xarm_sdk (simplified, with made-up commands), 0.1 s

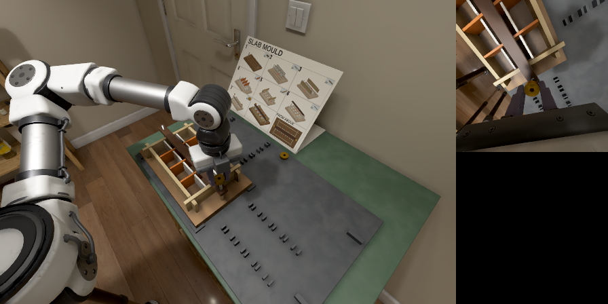R 584 34 139, 0 0 -100, 95 -30 0, 29. Base. Camera 412 -240 596, 40 53 -74, 77 -64 -4
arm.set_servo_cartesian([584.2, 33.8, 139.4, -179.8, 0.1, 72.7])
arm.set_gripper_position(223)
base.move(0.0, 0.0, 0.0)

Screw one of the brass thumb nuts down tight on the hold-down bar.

arm.set_servo_cartesian([584.2, 33.8, 131.4, -179.8, 0.1, 72.5])
arm.set_gripper_position(2)
